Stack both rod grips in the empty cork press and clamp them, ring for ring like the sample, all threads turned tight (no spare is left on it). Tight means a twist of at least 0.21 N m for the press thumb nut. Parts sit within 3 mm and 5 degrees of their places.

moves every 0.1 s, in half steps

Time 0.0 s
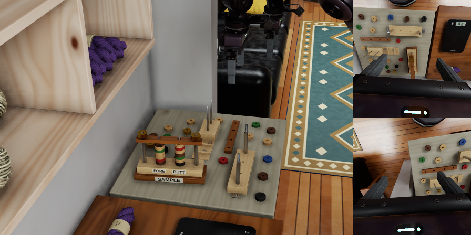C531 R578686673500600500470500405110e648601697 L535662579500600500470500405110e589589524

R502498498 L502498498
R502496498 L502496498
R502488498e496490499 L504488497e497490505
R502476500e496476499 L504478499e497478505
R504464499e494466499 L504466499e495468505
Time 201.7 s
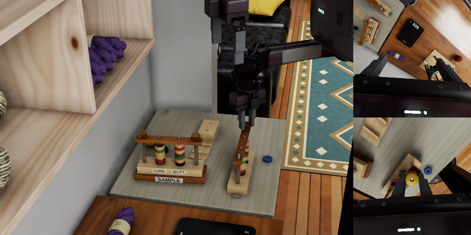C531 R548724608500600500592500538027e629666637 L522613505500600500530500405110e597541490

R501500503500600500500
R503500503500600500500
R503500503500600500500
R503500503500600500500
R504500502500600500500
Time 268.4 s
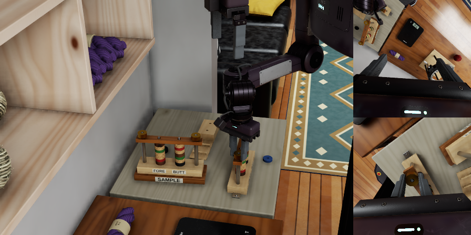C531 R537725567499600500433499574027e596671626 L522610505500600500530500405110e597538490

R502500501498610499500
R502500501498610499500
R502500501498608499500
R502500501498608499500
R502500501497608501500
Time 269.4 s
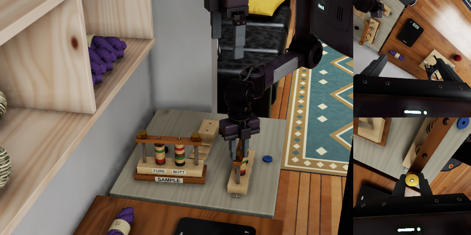C531 R537725567500600500597500523027e598671635 L522610505500600500530500405110e597538490

R502500501499608502500
R502500501499608502500
R502500501499608502500
R502500501499608502500
R502500501501608503500
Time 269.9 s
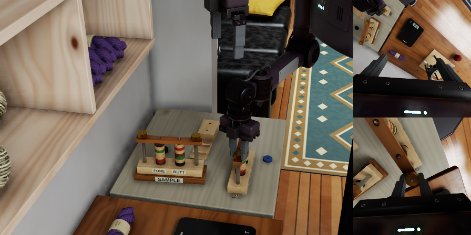C531 R537725567500600500570499429027e596671636 L522610505500600500530500405110e597538490

R502500501501610503500
R502500501500608500500
R502500501500608500500
R502500501500608500500e473500486
R502500501500610500500
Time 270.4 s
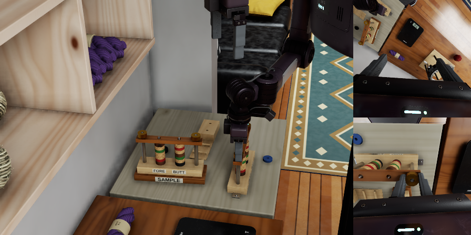C531 R537725567500600500474500403027e591671635 L522610505500600500530500405110e597538490

R502500501500610500500
R502500501500608500500
R502500501500608500500
R502500501500608500500e489498489
R502500501500608500500e501498494
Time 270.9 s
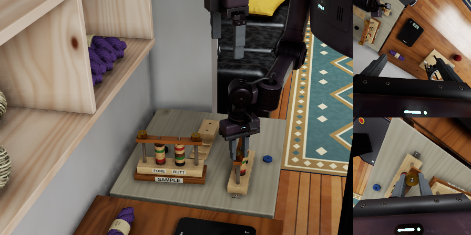C531 R537725567500600500404500473027e586671632 L522610505500600500530500405110e597538490

R502500501500608500500e502500494
R502500501500604500500e500500496
R502500501500568500500
R502500501500528500500
hold
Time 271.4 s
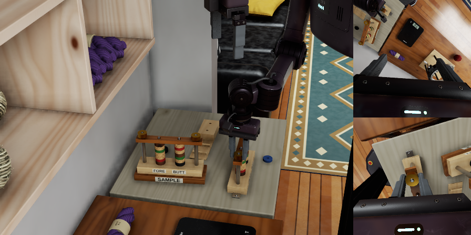C531 R537725567500600500409500542027e586670632 L522610505500600500530500405110e597538490

hold
R502500501500502500518
hold
hold
hold
hold
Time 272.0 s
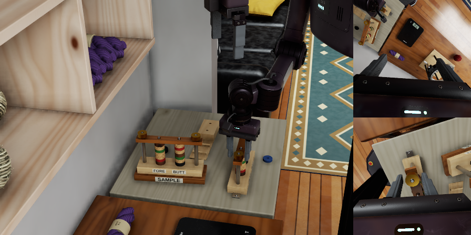C531 R537726567500600500409500542041e586670632 L522610505500600500530500405110e597538490

hold
R501488503
R501464503e475496522
R515448511e466492544
R544444523
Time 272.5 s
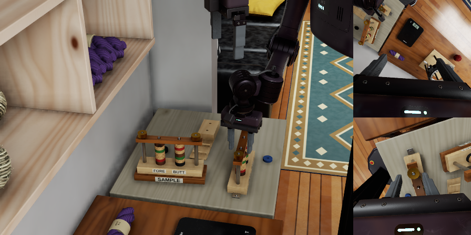C531 R540718568499600500410499543045e581669638 L522610505500600500530500405110e597538490

R570448534
R582458542
R576468537
R556478526
R533486514
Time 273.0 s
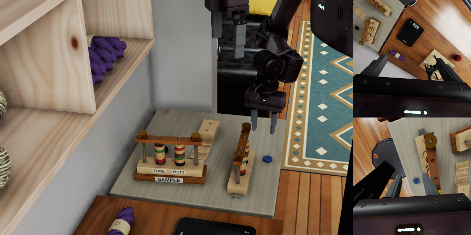C531 R557708577499600500410499543045e574664656 L522610505500600500530500405110e597538490

R515494506
hold
hold
hold
hold
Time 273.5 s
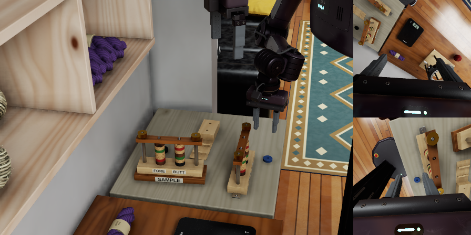C531 R558708578500600500410500543045e574664657 L522610505500600500530500405110e597538490

hold
hold
hold
hold
hold
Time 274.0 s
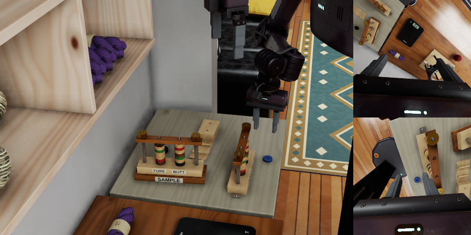C531 R558708578500600500410500543045e574664657 L522610505500600500530500405110e597538490

hold
hold
hold
hold
hold
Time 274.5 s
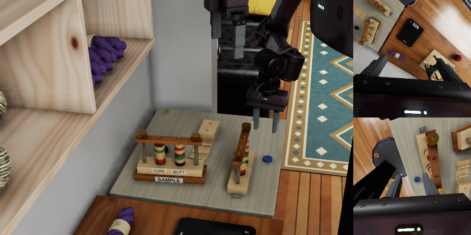C531 R558708578500600500410500543045e574664657 L522610505500600500530500405110e597538490

done
